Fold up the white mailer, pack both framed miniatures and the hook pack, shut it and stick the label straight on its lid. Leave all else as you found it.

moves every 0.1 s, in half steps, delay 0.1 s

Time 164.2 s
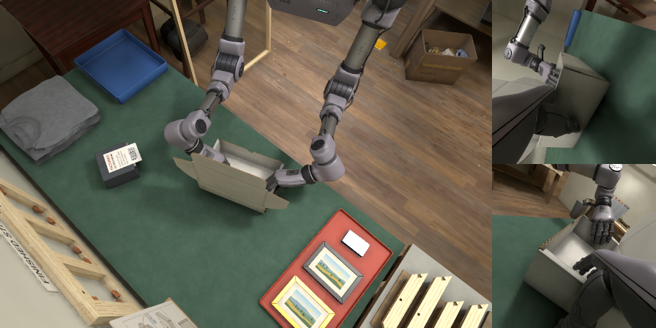C565 R480758366500600498593499464096t516492624i526606624m505606626r484606622l460602603e490712444 L534755341466582453591516462005t515451624i523431624m505431624r487429621l466426610e590722429

L500536504t501487495i500496501l500501500
Rt500501500 L500536504t501489496i500496501m500499500r500501500
Rt500501501m500489503 L500538504t501490496i500497500
L500540504t501491497i500498500
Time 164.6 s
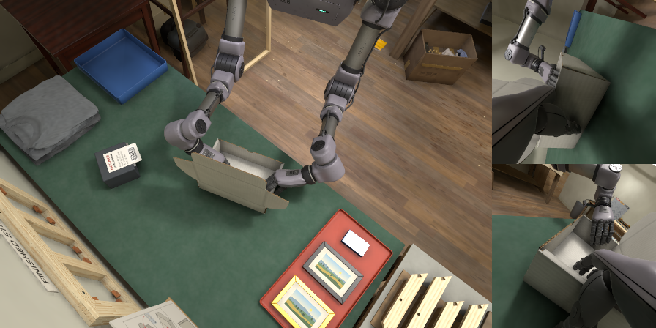C565 R480758366500600498593500464096t516492623i526606624m505606626r484606622l460602603e491712444 L533755341465581453590517461010t515453625i523425625m505430624r487429621l466427610e590722429

Lt501491497i500499500
Rm500489502 Lt501491497i500499500r500499500
Lt501491497
Lt501492497i500499500m500499500
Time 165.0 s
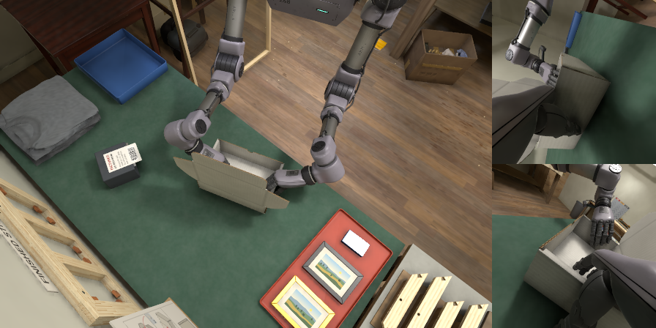C565 R480758366500600498593500464096t516493624i526606624m505606625r484606622l460602603e491712444 L533756341464581454590518460013t515454625i523423625m505430624r487429621l466427610e591722428

Rt499499499
hold
Rt499500500
hold
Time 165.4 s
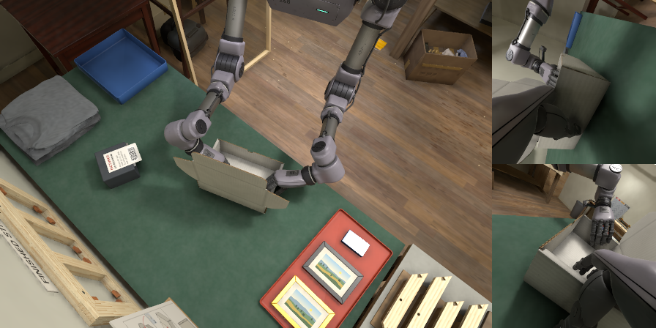C565 R480758366499600499593500464096t515492623i526606624m505606625r484606622l460602603e491712444 L533756341464581454590518460014t515454625i523422625m505429624r487429621l466427610e591722428

hold
Rt500501500
Rm500489503
Rm500489504
hold
Rt501500500
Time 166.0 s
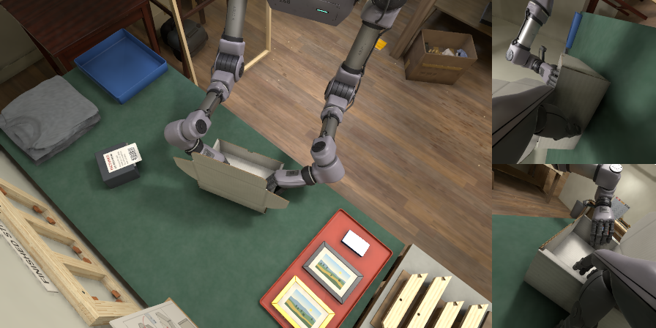C565 R480758366499600498593500464096t516493623i526606624m505607625r484606622l460602603e491712444 L533756341463581454590518460014t515455625i523422625m505429624r487429621l466427610e591722428

hold
Rm500488503 Lt501491497
Lt501494498i500496500m500499500
Lt499514503i502483499m500488501r500495501l500498500
Lt499547500i504464491m500468497r498478499l497487498
Lt495572487i504458484m500453488r496458492l494472493
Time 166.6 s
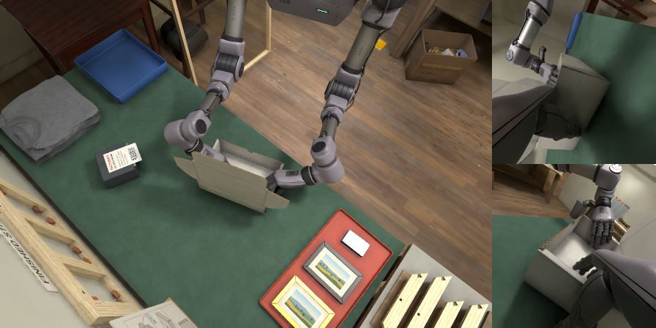C565 R480758366500600499593500464096t516493623i526606624m505607625r484606622l460602603e491712444 L533756341463581455590519460048t514471628i525403623m505414625r486421622l466423609e591722428

Lt502560484i504466481m500453480r495453485l491460482
Lt503540481m500470484r496463482l493467480
Rt499500500 Li501490492r498480487l495479481
Ll498490489
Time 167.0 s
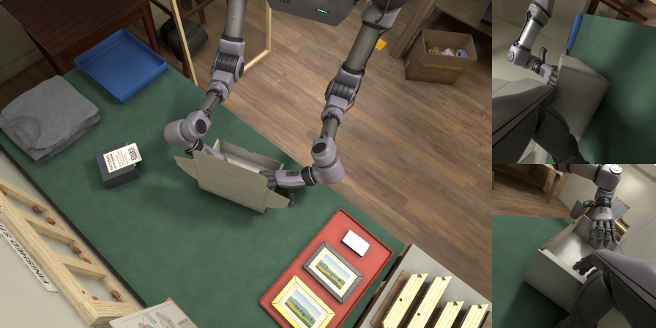C565 R480758366500600499593500464096t516492623i526606624m505607625r484606622l460602603e491712444 L533756341462581455589519459096t515534610i529369605m505368606r481370604l456380589e591722428

Lt500504496i500496498r500497498
hold
R495508512506504508500t499506502i500496501m500493501r500497500l501498501 L507512505497502499500l500498497
R492480511505504502500t500505501i499493501m500492500r501494500l501495503 L509464504504502500500i500501500
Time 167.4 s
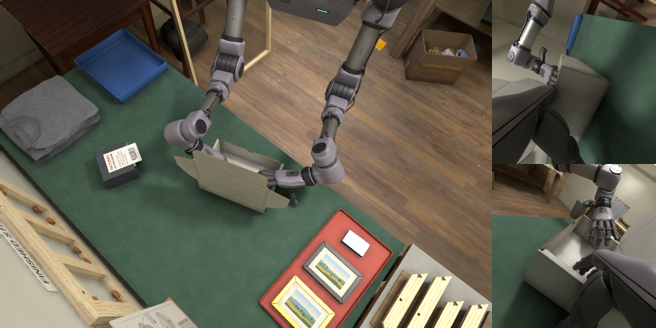C565 R480758366500600499593500464096t515494624i526605625m505607626r484605622l460601603e490713444 L533756341462582456589519459096t515538607i529365603m505367606r481367602l455376583e591722427

R491450509502502495500t500504501i499491501m500489500r501491500l502493503 L513416502517502502500
R494426501496502488500t500501500m500491499r501490500l501494503 L517384498530498502500i500502501
R493422499493502488500t500499500i500495500m500495500r500496500l501494502 L528394494538488500500
R490426507494502485500i500496500m500497500r500496500 L541426496536470495500
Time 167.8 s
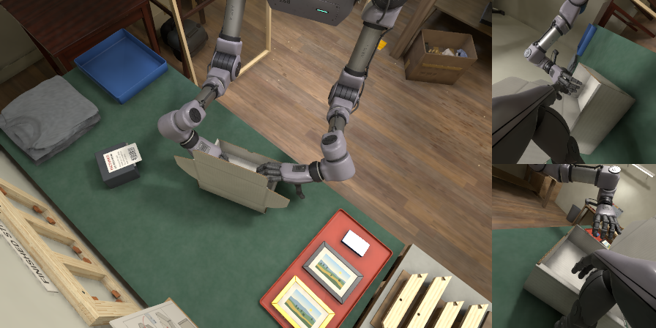C565 R478745367506600497592493462082t515497624i525595626m505593625r485594622l462594607e486713445 L536736341462588471590527466096t515538607i529367603m505367606r481367602l455377584e594719419

R489430517492504481500t500509501 L552456500529458491500i500501501
R484432525492506481500t501525500i499490501m500494500 L555474498523450488500
R478442535493506483500t500501500i500499500m500499500 L555482493520448487500
R475454547495508487500t500499500i500499500m500499500 L554488491518448486500
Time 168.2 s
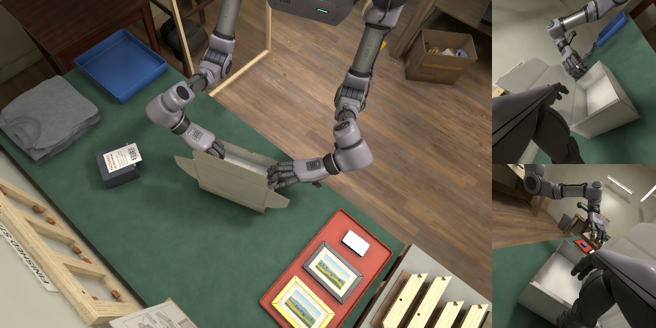C565 R476730371518598491589480460062t516512625i524588626m505590625r485592622l463591608e477713451 L548729341477595478597524502096t515538607i529368604m505367606r481367602l455377584e598720421

R471466561496508488500t499490499i500504499m500502500l500498501 L558492490515448490500
R471476565497508490500t500496499 L558496490514448492500
R470482568498508492500 L563502487513448495500
R470484568497508495500m500501500 L565506481511446499500
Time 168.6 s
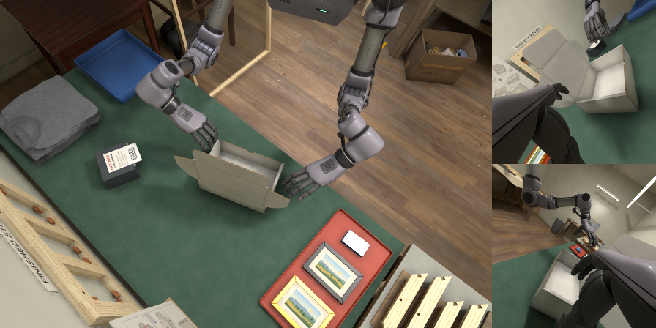C565 R470724384523596487585473455074t515502624i525591625m505591625r485592622l463589609e463715467 L561727339490598483590516540096t515538607i529368604m505367606r481367602l455377584e603722423

R469484569497508495500 L569510481509446500500
R469484569499508494500 L571512480508446502500
R469484569499508494500 L572514478508444502500
R470482568497508495500 L572514478508444502500
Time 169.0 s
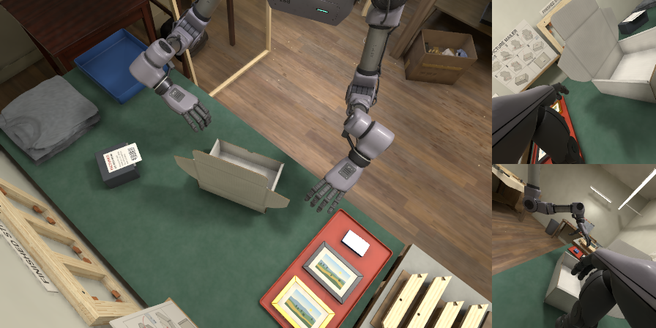C565 R463720398526595484582470451075t515502624i525592625m505592625r485592622l463589609e446709489 L576729335494599486567514573096t515538607i529368604m505367606r481367602l455377584e612723427

R470482568497508495500 L571514480506446503500
R470482568497508495500 L569514481506448503500
R476488553497508495500 L555512484505458502500
R486494528 L528508489503476501500
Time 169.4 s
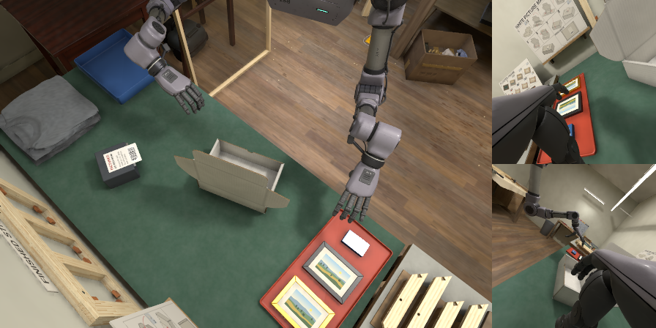C565 R458716411528594481578466447075t515502624i525592625m505592625r485592622l463589609e428685511 L589732332496599490537511592096t515538607i529368604m505367606r481367602l455377584e619723428

hold
hold
hold
hold
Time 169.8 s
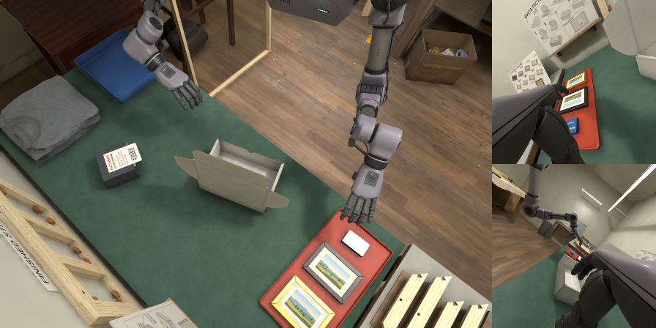C565 R457716412528594480577466446075t515502624i525592625m505592625r485592622l463589609e427682513 L590732331496599490534511594096t515538607i529368604m505367606r481367602l455377584e619723428

hold
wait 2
L499500498
hold
hold
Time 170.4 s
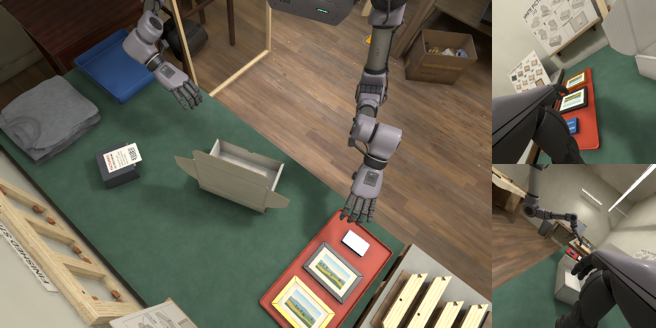C565 R457716412528594480577466446075t515502624i525592625m505592625r485592622l463589609e427682513 L590732331496599490534511594096t515538607i529368604m505367606r481367602l455377584e619723428

hold
B501501500
B508506498
B519515495
B529523492
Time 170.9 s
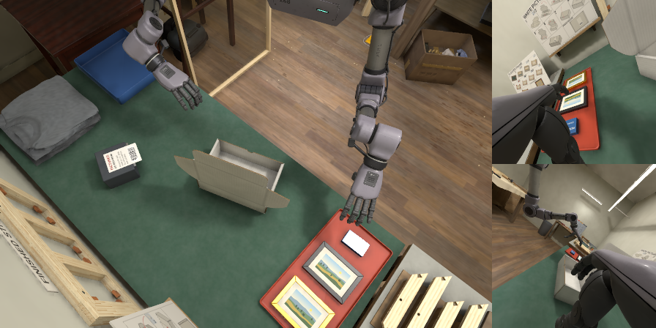C565 R457716411528594480577466446075t515502624i525592625m505592625r485592622l463589609e428682510 L590732329496599490534511593096t515538607i529368604m505367606r481367602l455377584e619723424

B531526491
B524520493
B512510496
hold
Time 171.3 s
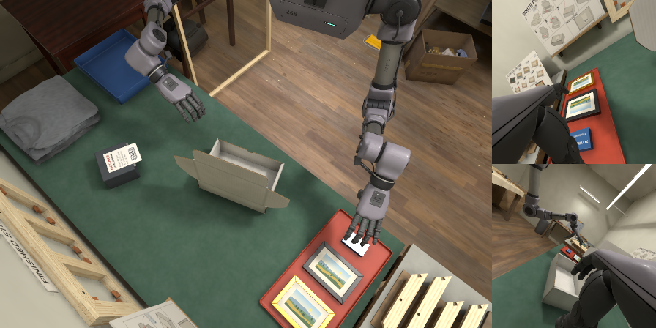C565 R461716398528594479576465444075t515502624i525592625m505592625r485592622l463589609e434682500 L592732313496599490536511593096t515538607i529368604m505367606r481367602l455377584e623723410

hold
hold
hold
hold
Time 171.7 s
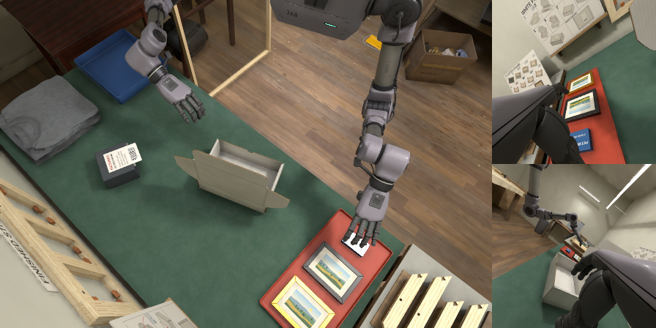C565 R461716399528594479576466444075t515502624i525592625m505592625r485592622l463589609e433682501 L592732314496599490536511593096t515538607i529368604m505367606r481367602l455377584e622723411

hold
L483514459502512499500t500500501i500502502m500502502r500502502l501503503
L467526418504526498500t500496503i499505505m500505505r501505505l501505506
L458530391505532497500t500493506i499508507m500508507r501508507l502507508
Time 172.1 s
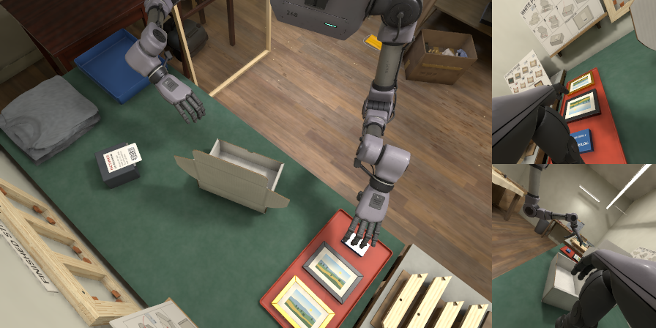C565 R461716399528594480576466444075t515502624i525592625m505592625r485592622l463589609e433682501 L590734310496600491541510591096t515537607i529369606m505368607r481368603l456379587e619720404

L460530395503532496500t500491508i499510508m500510508r501510508l501505505
L460534399503532496500t500489507i499510508m500511508r501511508l501505505
L460540404504532498500t499493505i500503502m500502502r501505504l500502502
L469558426504524495500t499488505i500507503m500504501r500504503l500502502
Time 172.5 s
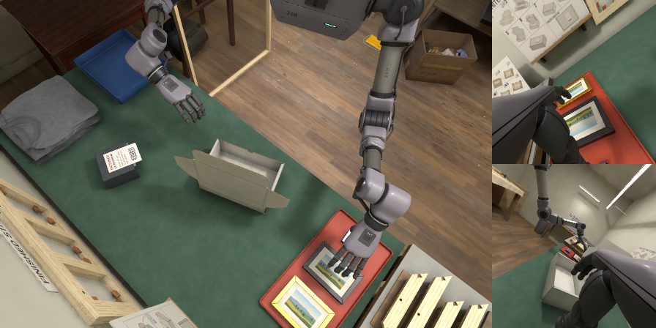C565 R461716399527594480576466444075t515502624i525592625m505592625r485592622l463589609e433682501 L583740290497600495559506580096t515528615i528379614m505379616r482379612l458386594e612712388

L479576452506514494500t500502499i500501501m500502501r500501501
L490560481504506495500t500502499i500502502m500503503
L496524493
Lt500500499i500501501
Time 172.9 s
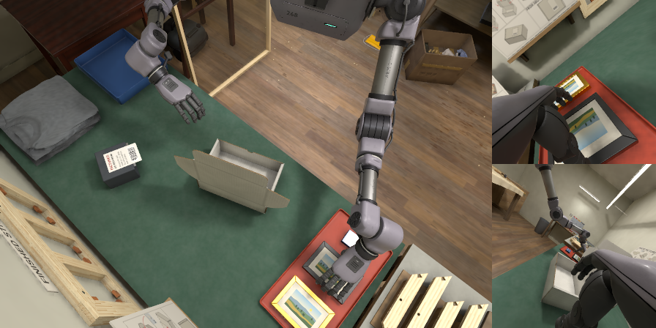C565 R461716399527594480576466444075t515502624i525592625m505592625r485592622l463589609e433682501 L578752279499600500568501573096t515524618i527383617m505382618r483382615l458388596e604700375

Lt500492503i500505502m500504501
Lt500500499i500500501m500500499
Lt500502500i500499500m500499500
L500502500t500504498
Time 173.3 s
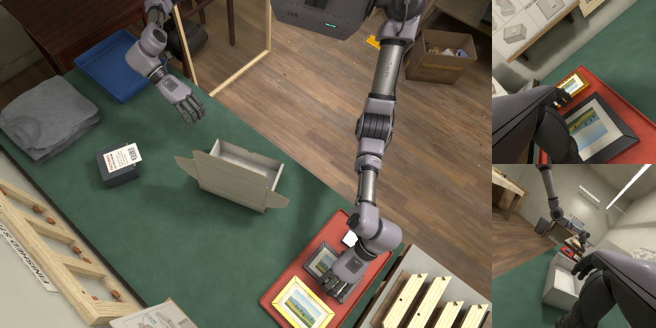C565 R461716399528594480576466444075t515502624i525592625m505592625r485592622l463589609e433682501 L578753279499600499568501573096t515521618i527385618m505384619r483382615l458388596e604700375

L500512500
L501520502
L501526502
L500526500
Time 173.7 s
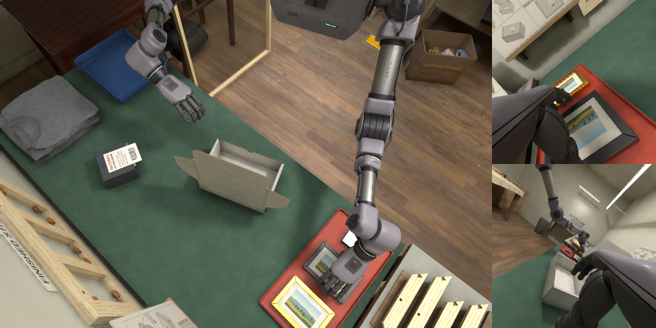C565 R461716399528594480576466444075t515502624i525592625m505592625r485592622l463589609e433682501 L578755279499600499568501573096t515523617i527384618m505383619r483382615l458388596e603700375

L500516500
hold
hold
Lt500499501
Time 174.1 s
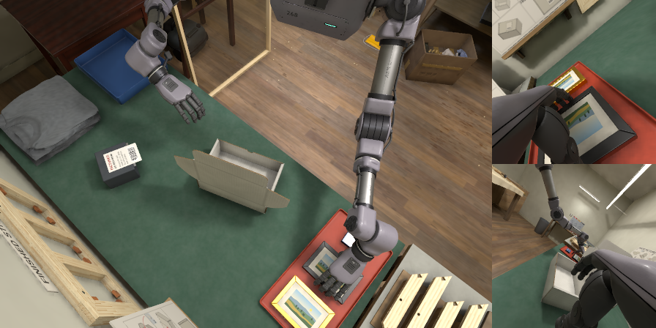C565 R461716399528594480576466444075t515502624i525592625m505592625r485592622l463589609e433682501 L578758279499600499568501573096t515523617i527384618m505383619r483382615l458388596e603700375

Lt501495503
Lt501494503
Lt501497502
Lt501494503
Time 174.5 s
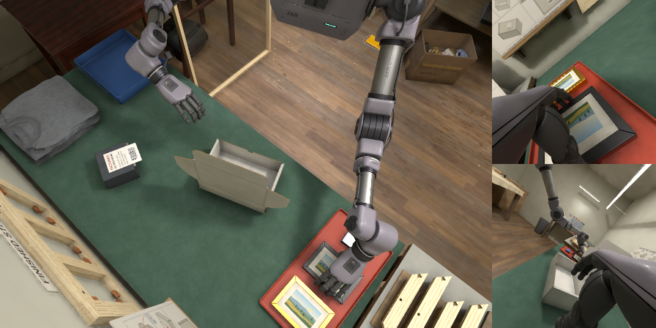C565 R461716399528594480576466444075t515502624i525592625m505592625r485592622l463589609e433682501 L578758279499600499568501573096t516518620i527384618m505383619r483382615l458388596e603700375

Lt501494503
Lt501492503
Lt501491503
hold
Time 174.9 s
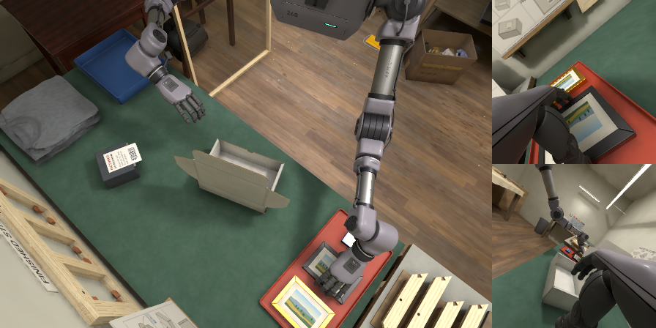C565 R461716399528594480576466444075t515502624i525592625m505592625r485592622l463589609e433682501 L578758279499600499568501573096t516513623i527383618m505382619r483382615l458388596e603700375

Lt500494502i500502501
Li500503501
hold
Lt499494502m500502501r500501501l500502501
Lt499483504i500508503m500505501r501505503l501505504
Lt499473505i499512505m500508502r501507505l501505504
Lt500469505i499514506m500508502r500504501
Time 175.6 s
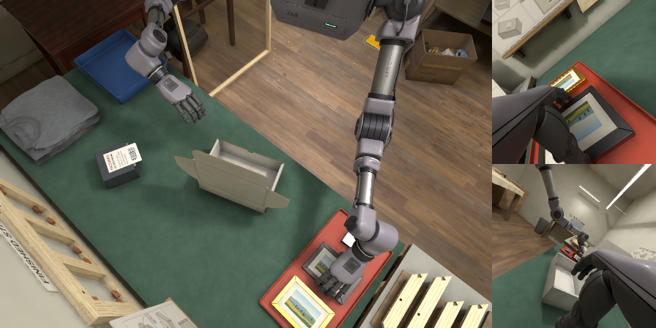C565 R461716399528594480576466444075t515502624i525592625m505592625r485592622l463589609e433682501 L578758279500600500568501573096t516512623i527384617m505383619r483383616l459391599e603700375

Li499513505r500505502
Lr500506502
Lt501471505i499514505r500504502
Li499514505r500505502
L500500500
L500492500
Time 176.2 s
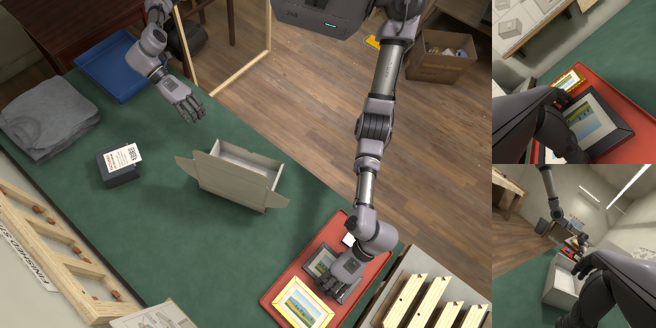C565 R461716399528594480576466444075t515502624i525592625m505592625r485592622l463589609e433682501 L578758279499600500568501573096t515511623i527384618m505383619r483383616l459394600e603700375

L500474500
L503440505496498502500
L508412516494496506500t502471505i499514505r500505502
L521420548494488506500
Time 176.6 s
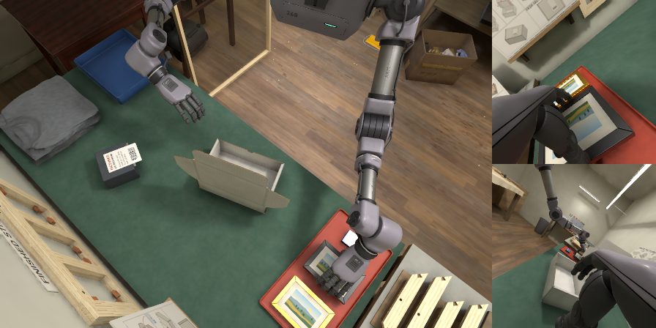C565 R461716399528594480576466444075t515502624i525592625m505592625r485592622l463589609e433682501 L579748281498600497567503574096t516510623i527384618m505383619r483383616l459394600e606703378

L532442581496480505500
L538466602496476502500
L539472604497474504500
L540474601499474503500
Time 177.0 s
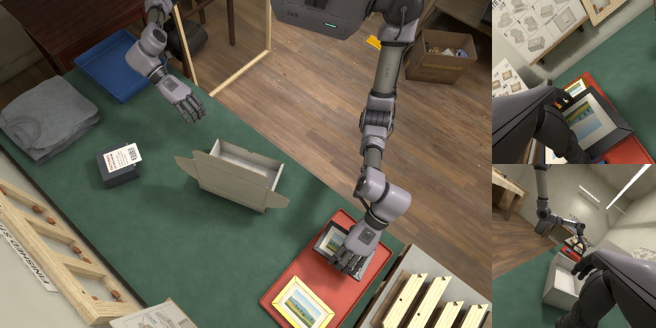C565 R461716399528594480576466444075t515502624i525592625m505592625r485592622l463589609e433682500 L585739297497600493557507582096t516510623i527383618m505383619r483383616l459394600e614714392

L541474598499474503500
L541474603498474501500
L538476597498476501500
L526484561499484503500t502471505i499514505m500508502r499504501
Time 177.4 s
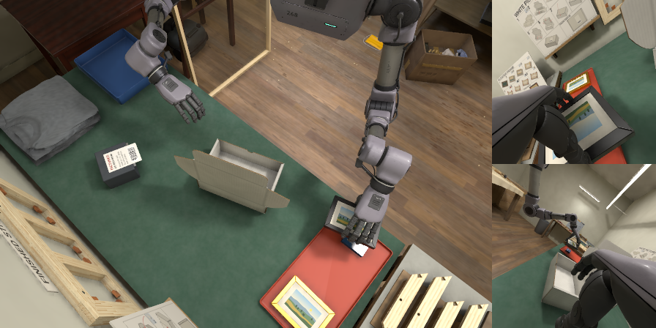C565 R461716399528594480576466444075t515502624i525592625m505592625r485592622l463589609e433682500 L594733320497599490539510592096t516510623i527383618m505383619r483383616l459394600e627723415

L510494522
L502498499
Li499514505r499503501
B500499500
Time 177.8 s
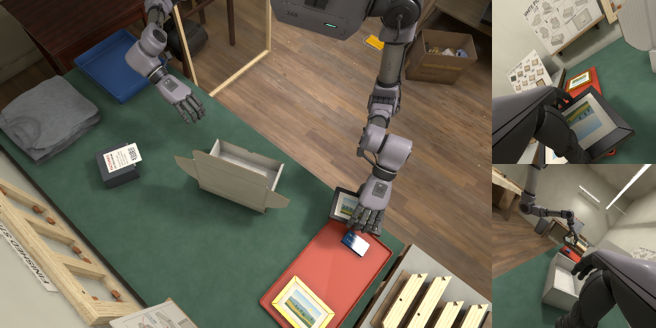C565 R461716399528594479576466444075t515502624i525592625m505592625r485592622l463589609e433682500 L595732323496599490536511593096t517510623i527383618m505383619r483383616l459394600e629724418

B500495500
B500486500
B500475500
B499464500
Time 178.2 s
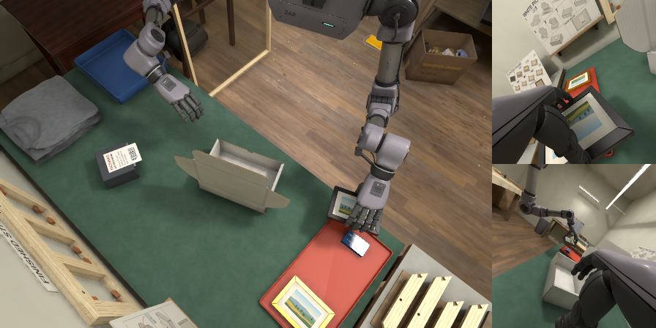C565 R457716400528594479576466444075t515502624i525592625m505592625r485592622l463589609e429682502 L591732324496599490536510593096t517510623i527383618m505383619r483383616l459394600e625724419

B499454501
B500446501
B500439501
B500436500
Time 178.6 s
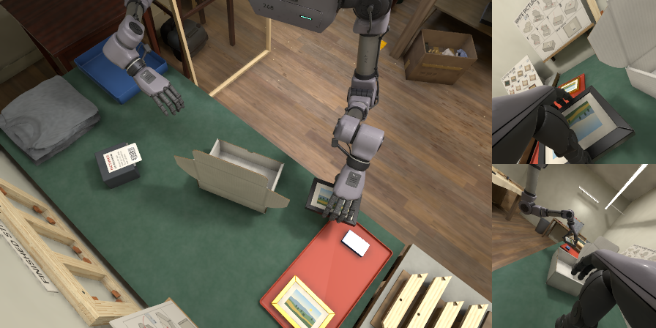C565 R436716408528594480576466444075t515502624i525592625m505592625r485592622l463589609e409682510 L571732332496599490536510593096t517510623i527383618m505383619r483383616l459394600e605724427

B500432500
B500429500
B499429501
B499430501
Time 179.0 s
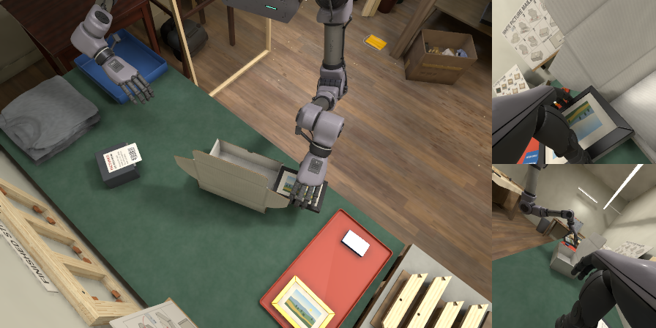C565 R413716417528594480576466445075t515502624i525592625m505592625r485592622l463589609e389682518 L547732341496599490536510593096t517510623i527383618m505383619r483383616l459394600e585724435

Lt500471504i499515505m500509502r499503501 B500434501
L504498498499500498500 B500437500
B500446500
B500452500
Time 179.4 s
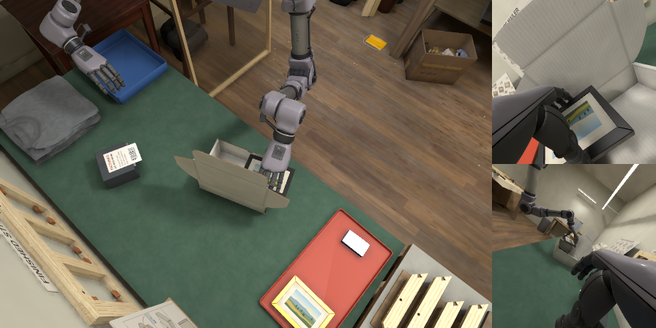C565 R384716428528594480576466445075t515502624i525592625m505592625r485592622l463589609e357682529 L519732352496599490535511593096t517509624i527383617m505383619r483382615l459394600e552724447

B500461501
L504498498 B500471500
B500480500
hold
